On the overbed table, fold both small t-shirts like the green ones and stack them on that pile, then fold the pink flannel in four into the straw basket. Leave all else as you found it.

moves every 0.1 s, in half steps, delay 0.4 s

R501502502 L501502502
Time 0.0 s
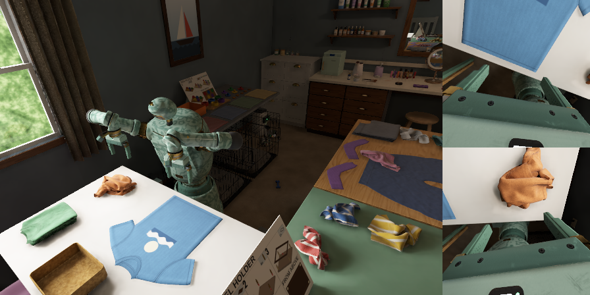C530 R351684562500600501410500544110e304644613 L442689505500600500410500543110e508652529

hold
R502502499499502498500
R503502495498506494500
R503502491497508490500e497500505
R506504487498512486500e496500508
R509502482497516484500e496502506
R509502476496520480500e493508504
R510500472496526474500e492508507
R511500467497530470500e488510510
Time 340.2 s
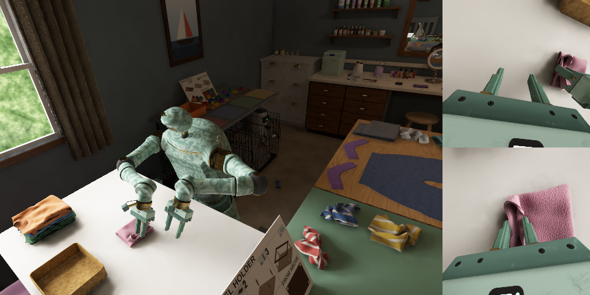C530 R398728457481591464418505558025e367685535 L439712443465589471419486557051e530670467

R498478507
hold
hold
hold
L502502499 B500500499
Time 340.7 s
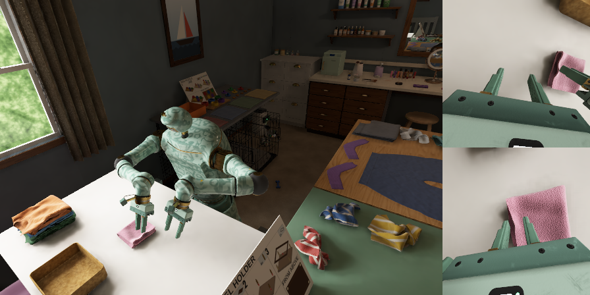C530 R399720458487590459419514557028e363682537 L439712443465589471419486557051e530670467

L507502496500498500500 B498500496
L516502491500496500500 B496500492
L522500489500494500500 B494500488
L526500483500494500500 B493499485
L531500479500494500500 B491499482
L535500478500492500500 B490499480
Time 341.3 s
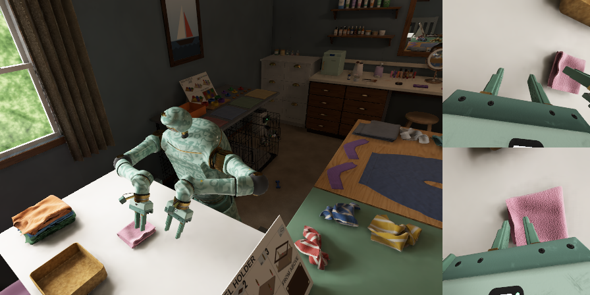C530 R398720459487591460420514558028e363682539 L439712442465589472419486557051e530671468

L537500478500490500500 B490500479
L536502476500492500500 B490500479
L534504476500492500500 B490499479
L533502479500492500500 B491499481
L528500483498494501500 B492500483
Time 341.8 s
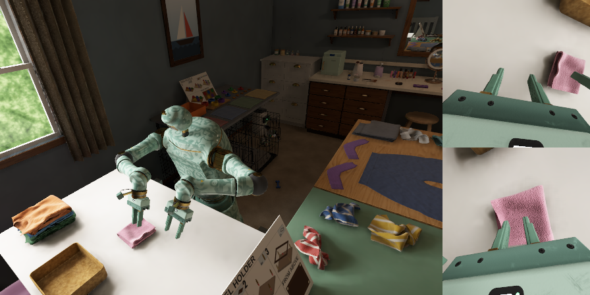C530 R392719468484590461423514563028e362682550 L439712443465589472419486557051e529673470

L522502484498494501500 B494500486
L517502488 B496500490
L509500495 B497499495
L506502498
L506502500500498500500 B500500499
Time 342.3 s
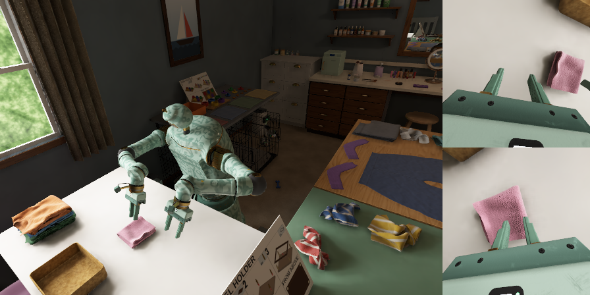C530 R385720478481590462428514568028e361682561 L439712443464589471419486557051e529676472

L508502499 B500500497
L512502498500498500500 B500500495
L516500499500498500500 B500500494
L520500498500496500500 B500500492
L522502495500496500500 B500500490
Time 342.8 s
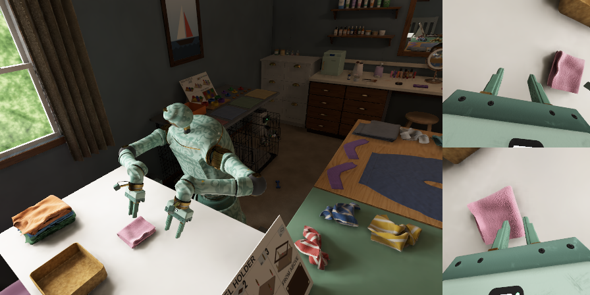C530 R384719479481590462429514569028e361682563 L439712443464589471419486557051e529676473

L526500496500496500500 B500500489
L530500495500494500500 B499500487
L534502493500494500500 B499500486
L538502494499494498500 B500500484
L540502494500494500500 B500500483
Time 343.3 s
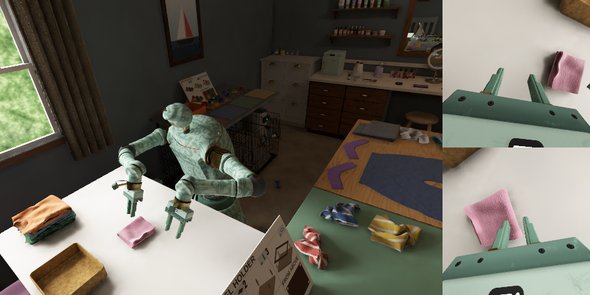C530 R380720482480590463431514571028e359682567 L439712442464589471419486557051e528678473

L542502493500492500500 B499500482
L546502492500492500500 B499499481
L548500491500492500500 B500499479
L549502490500492500500 B500500478
L551502490500490500500 B499500478
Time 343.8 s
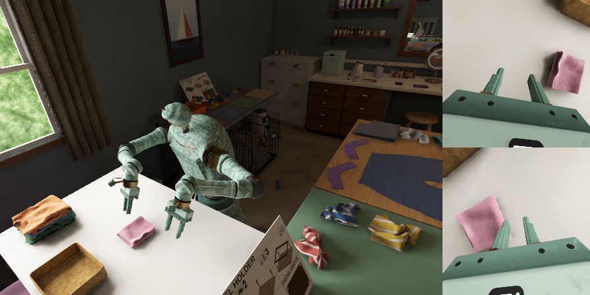C530 R373720488478591464435514575028e357682574 L440712442464589471419486557051e528681474

L555502489500490500500 B499500478
L556500491499490498500e529522524 B499500477
L555502489499490498500e527526525 B499500475
L557504488500490500500e529524524 B499499475
L560502489500490500500e529524526 B500499475
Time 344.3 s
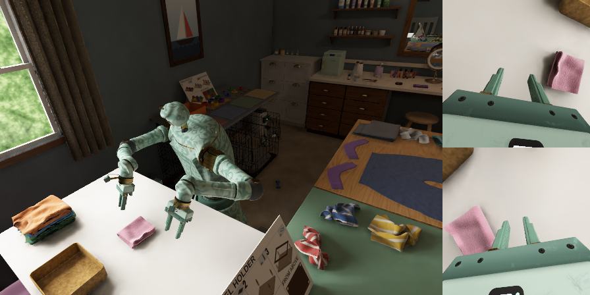C530 R363719498474590466442514580028e355682584 L440712442464589471419486557051e526686476

L560502489500490500500 B499500475
L557502488502490499500 B499500475
L559502487502490499500 B499500475
L558502490499490498500 B500500476
L555502489499490498500 B499500476
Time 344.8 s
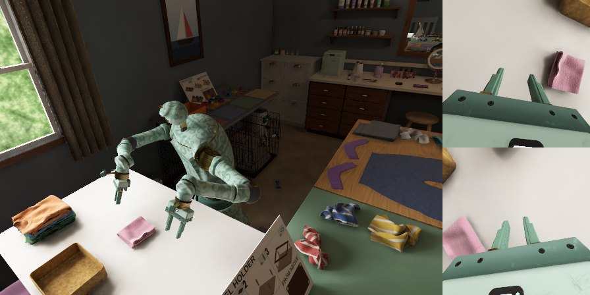C530 R354719508472590468449514585028e353682595 L440712443464589471419486557051e523693479

L555502489500490500500e522522524 B499499476
L556502491500490500500e520522523 B499499476
L554502491500490500500 B500500477
L551502488500490500500 B500500478
L549502489500492500500 B499500479
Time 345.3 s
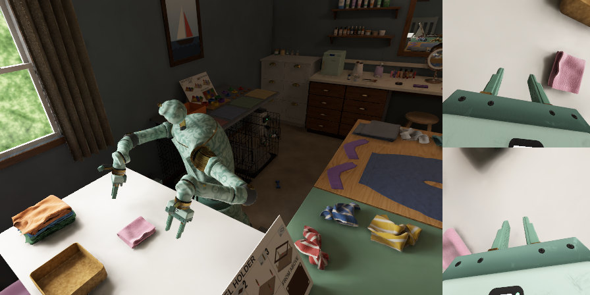C530 R346720519469591471457514589028e353682607 L440712442465589472419486557051e519698482

L546502492500492500500 B499500480
L544502492500492500500e514510517 B499500481
L541504491499492498500e511514515 B500499483
Re501502497 L537502492499494498500 B500499484
L536500495500494500500 B500500485
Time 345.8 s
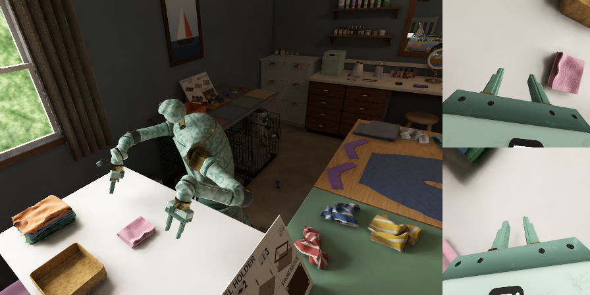C530 R338719532466590474465514593028e353682617 L440712443464589472419486557051e515702485

L534502493500494500500 B499500486
L527502493500496500500 B499500488
L526502496500496500500 B500500489
L522502495500496500500 B500500491
L517504495500496500500 B500500492
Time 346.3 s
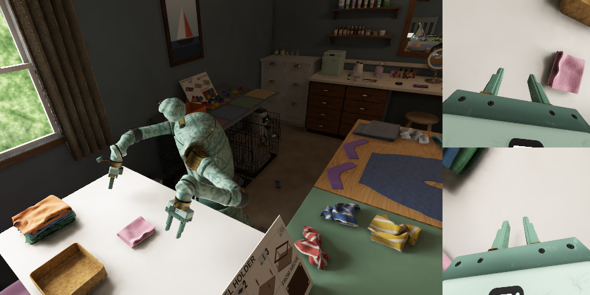C530 R334720539465590476470514594028e354683624 L440712443465589471419486557051e511705488

L514502498 B500500494
L510500499 B500500496
L506502498
hold
hold
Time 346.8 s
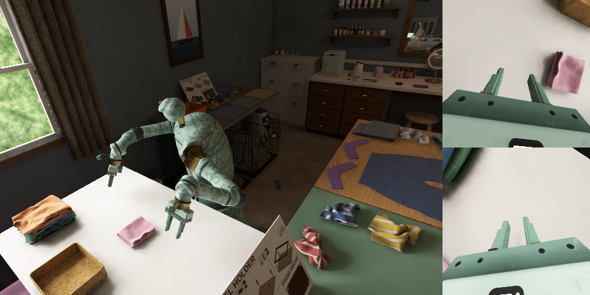C530 R332720545464590477474514595028e354683628 L440712442465589472419486557051e509706489

hold
L475504512498500501503
L450504522496500501505
L437504526494500502500e478486476
L437506526494498502500e475490474
